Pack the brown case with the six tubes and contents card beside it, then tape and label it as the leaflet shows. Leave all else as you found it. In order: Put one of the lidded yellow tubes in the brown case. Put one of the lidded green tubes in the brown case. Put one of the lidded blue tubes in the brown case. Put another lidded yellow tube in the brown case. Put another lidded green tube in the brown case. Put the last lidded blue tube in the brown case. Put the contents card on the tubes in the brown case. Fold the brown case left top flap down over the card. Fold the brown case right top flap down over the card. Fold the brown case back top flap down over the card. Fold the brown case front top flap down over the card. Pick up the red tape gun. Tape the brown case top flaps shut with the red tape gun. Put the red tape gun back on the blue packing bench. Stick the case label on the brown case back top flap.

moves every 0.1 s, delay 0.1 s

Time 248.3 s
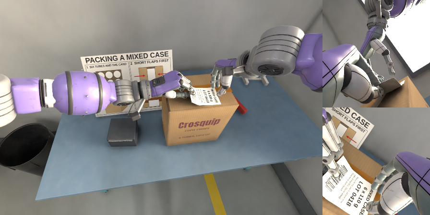C552 R547590340500600500486500599024t515528625i521566625m505566625r488567622e612529273 L525593338581557514444582490000t515459624i517448625m506455563r490457556e416555297 E503552

R500515500
R500519500
R500517500
R500510500
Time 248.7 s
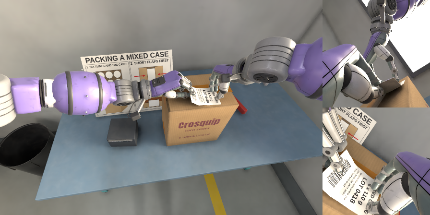C552 R547596340500600500486500599023t515527625i520565625m505566625r488567622e611532273 L525593338581557514443582490000t515459624i517448625m506455563r490457556e416554297 E503552

R500506499
Ri501501500m499501500
Ri501502500
Lt501493498i501507498
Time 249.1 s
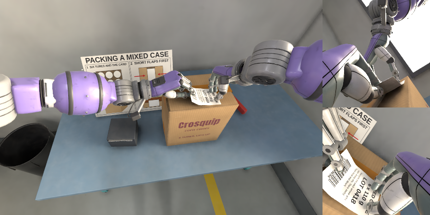C552 R547596341500600501486499599024t515527625i521565625m504566625r488567622e611532274 L525593338581557514444582490000t515459624i517448625m506455563r490457556e416555297 E503552

Lt500498499i500502499
Ri500502501 Lt500501500i500499500
Rt501500500m500500501 Lt500502500
Lt500502500i500498500
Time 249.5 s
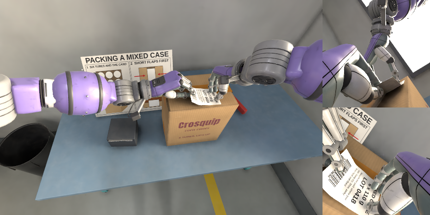C552 R547596341500600501486499599024t515527624i521565625m504566625r488567622e611532274 L525593338581557514444582490000t514460624i517447625m506455563r490457556e416555297 E503552

Lt501503500i500497500
Lt501506500i499493500m500500502r500501501
Lt501511500i499490500r500501505
Ri500503501m501501501 Lt501512500m500501507
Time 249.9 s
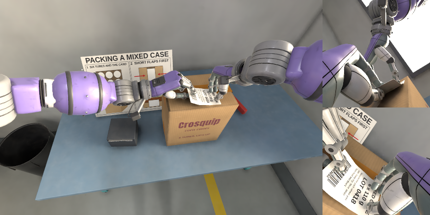C552 R547596341500600501486499599024t515527624i521565625m504566625r488567622e611532274 L525593338581557514443582490003t514466624i516441625m506455564r490458558e416555297 E503552

Lt501510500m500501504r500501506
L499500500t501507500i499498500m500502505r500501505
Rt501499500 L496500500t501505501m500502504r500501504
Ri500501500 L494500500t501504501m500501504
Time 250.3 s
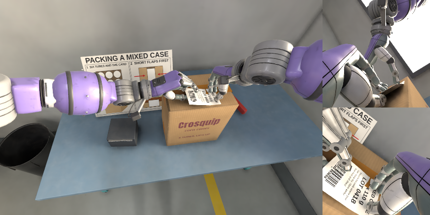C552 R546596340500600500486500599024t515528624i521567626m505566626r488567622e611532274 L525593337581557514444582491012t515473624i515436625m507458570r490460565e416555297 E503552

L492499500r500500501
Rm499501500 L490499500t500503501r500500501
Ri500500501 L487499499m500499501
Ri500499500 L483499498t499501501m500499501
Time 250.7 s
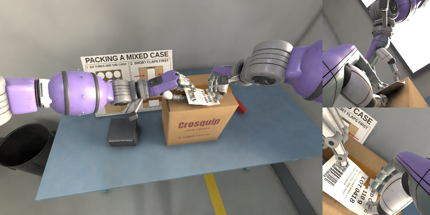C552 R546596340500600501486499599024t517528624i521567626m504566625r488567622e611532274 L522592337581557514444582490013t516475625i515436625m507458573r490460566e413554296 E503552

L481500498t499500500m500499501
L480500498t499499500m500499501
Rt498499501m500499500 L481502498t500499500
L483505498t500497500
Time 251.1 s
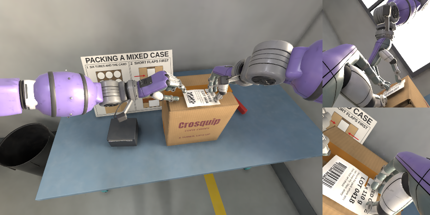C552 R546596341500600501486499599025t517527624i521567626m504567626r488567622e611532274 L514593336581557514444582490013t515474625i515436625m507457574r490460566e408552293 E503552

L488509499t500497500
L492512500t500498500
Rt497498500 L496510500t500502500
Lt499507501
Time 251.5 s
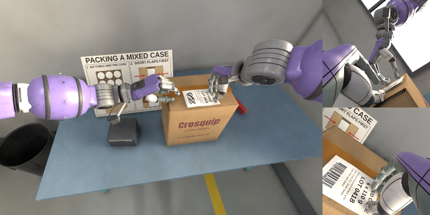C552 R546596340499600500486500599023t516528624i521566626m504566626r488567622e611532274 L510595336581557514444582491001t516462622i515436625m507456574r490460566e406552292 E503552

Lt499511502
Lt499514503
Rt496498501m500501500 Lt499516503
R498504499 Lt499518503
R494502499 L499504501t499519503
R489502498t497497500 Lt499520504
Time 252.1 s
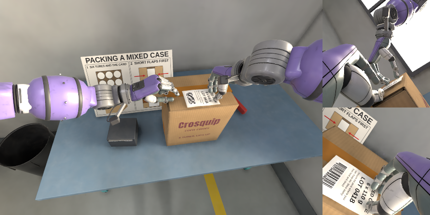C552 R546596340500600500486500599023t514529624i521566625m504567625r488567622e611532275 L510595336581557514444582491002t515463622i515436625m507456574r490460566e406552292 E503552

R485502498t499496500 Lt499521504
R482502497t502496500 Lt498522504
R482502498t503497501 Lt498523503
R482502498t504499501 Lt498524503
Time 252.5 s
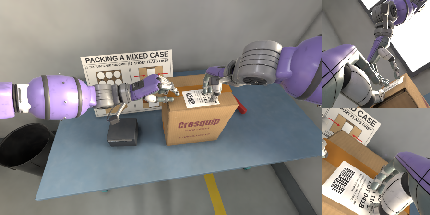C552 R539596339500600500486500599026t511525624i521566625m504567625r488567622e607533278 L510595336581557514444582491004t516465623i515436625m507456574r490460566e406552292 E503552

R482502498t505500501e490499511 Lt498525503
R482502497t502502500 Lt498527503
R482502497t503502500 Lt498528503
R482503498t504502500 Lt498528502
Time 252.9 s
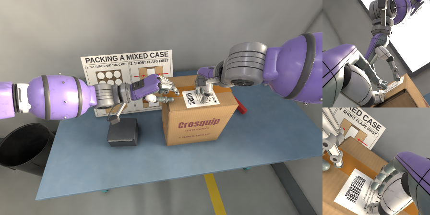C552 R533596339500600500486500599025t512526625i521566625m504567625r488567622e603533283 L510595336581556514444583491005t516466624i515436625m507456574r490460566e406552292 E503552

R481503498 Lt498529502
R481502498t505501500 Lt498529502
R482503498 Lt498530502
R486504498 Lt498531501
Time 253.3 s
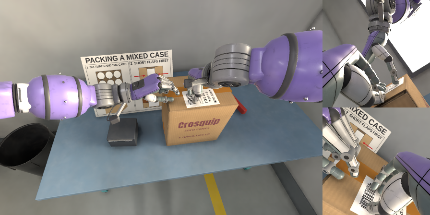C552 R526596338500600500486500599023t515528624i521566625m504567625r488567622e598534287 L510594336581556514444583491006t516467624i515436625m507456574r490460566e406552292 E503552

R490505499 Lt498531501
R493506499 Lt497532501
Rt504498500
Lt498532501
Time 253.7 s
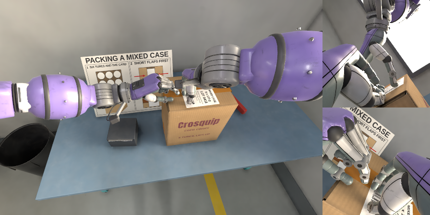C552 R522596337500600500486500599023t513529624i521566625m504566625r488567622e597534289 L510594336581556514444583491008t515469624i515436625m507456574r490460566e406552292 E503552

Rt506498500
R499504500i500501500 L498508501t498533501
R499495499t505498501e500494500 L498500501
R501484499t501498501e502487499 L497489500t498533501
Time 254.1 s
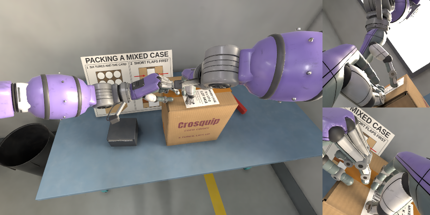C552 R522595337500600500486500599025t519527624i521566625m504567625r488567622e597534288 L510592335581557514444582490014t515475625i515436625m507456574r490460566e406551291 E503552

R507469498t498504500i500497500m500498500 L492476496
R515462494t497509498i500494499m500497499 L487467490t498522499
R524463488t497500500i500501500m501500500 L479464482t500499500e474473482
R533468484i500503500m500501500 L473467476t502477500
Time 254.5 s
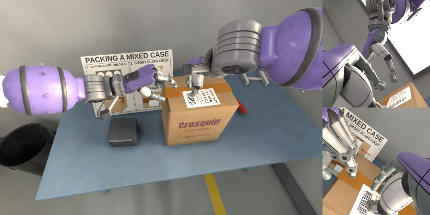C552 R528582334500600501486499599017t516532623i521563625m504565625r488567622e603526283 L505581331581558515443582490038t513499625i515436625m507456574r490460566e398543286 E503552

R537472483 L469471473t502473499
R538474482 L469474473t501480499
R536476483 L470476474
R533479485 L472478476
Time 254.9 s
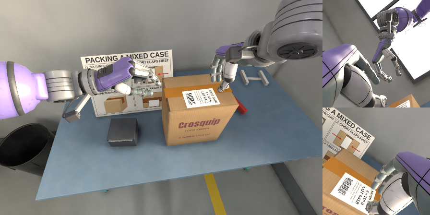C552 R543571327500600501486499599024t515527624i521566625m504566625r488567622e615523268 L492570321580557515443582490012t515473625i515436625m507456574r490460566e386535273 E503552

R527483488e515495471 L477482481
R518488492e509494480 L485488487
R509494497e503496491 L493495494
Re501500498
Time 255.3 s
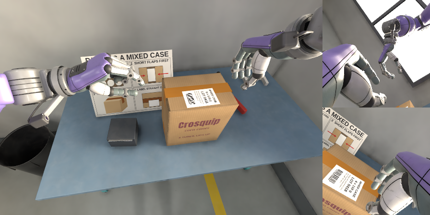C552 R552565323500600501486499599024t515527624i521567625m504566625r488567622e620521259 L485564315581557515444582490011t515472625i515436625m507456574r490460566e380532263 E503552

hold
hold
L499499500
hold
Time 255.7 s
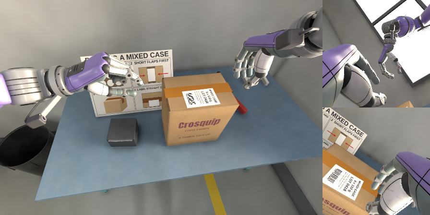C552 R552565323500600500486500599024t515527624i521567625m504566625r488567622e620521258 L485564314581557514443582490011t515472625i515436625m507456574r490460566e380532263 E503552

hold
R500502500
hold
R500501500
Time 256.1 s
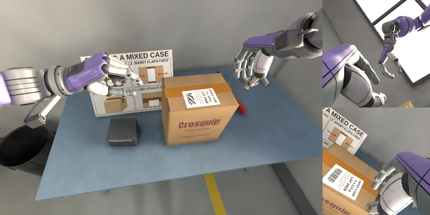C552 R552565323500600500486500599024t515527624i521567625m504566625r488567622e620521258 L485564314581557514444582490011t515472625i515436625m507456574r490460566e380532263 E503552

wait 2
R508494501t500494500i500506500m500506500r500506500 L492494499t500505499i500494500
R516487502t500489500i500511500m500512500r500511500 L484487498t500511499i500488500
R521482503t500484500i500516500m500516500r500513500 L479483496t500516500i500484501
R521483503t500482500i500517500m500517500r500515500 L479483496t500518500i500482500
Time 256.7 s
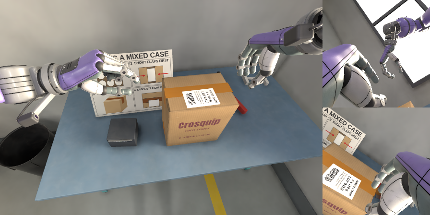C552 R556562324500600500486500599039t515520624i521574625m504574625r488575622e621521254 L481560314581557514444582490021t515478624i515427625m507456574r490460566e378531257 E503552

R520484503t500482500i500517500m500518500r500517500 L480484498t500518500i500483500
R518486503t500486500i500513500m500514500r500515500 L483486499t500516500i500485500
R511492502 L490492499
R504498500
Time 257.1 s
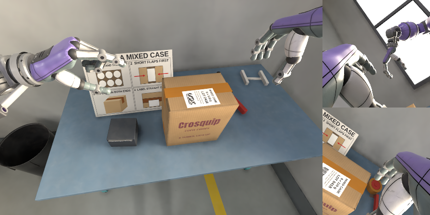C552 R564555325500600500486500599080t515500625i521594625m504595625r488594622e623521250 L473554313581557514443582490054t515500625i515406626m507456574r490460566e376531250 E503552

hold
hold
hold
hold
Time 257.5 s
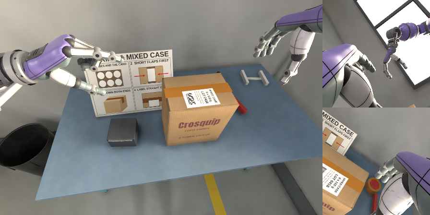C552 R564555325500600500486500599083t515498624i521596625m504596625r488596622e623521250 L473554313581557514444582490058t515503625i515404626m507456574r490460566e376531250 E503552

hold
hold
hold
hold
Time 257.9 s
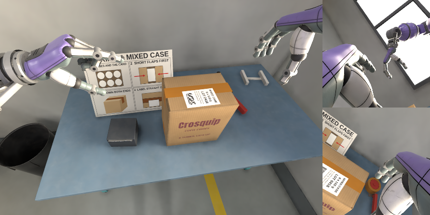C552 R564555325500600500486500599083t515498624i521596625m504596625r488596622e623521250 L473554313581557514444582490058t515503625i515404626m507456574r490460566e376531250 E503552

hold
hold
hold
hold
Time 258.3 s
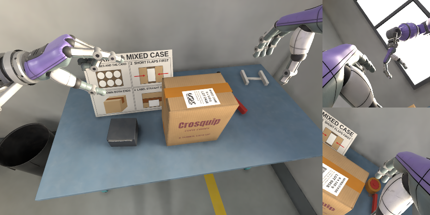C552 R564555325500600500486500599083t515498624i521596625m504596625r488596622e623521250 L473554313581557514444582490058t515503625i515404626m507456574r490460566e376531250 E503552

done
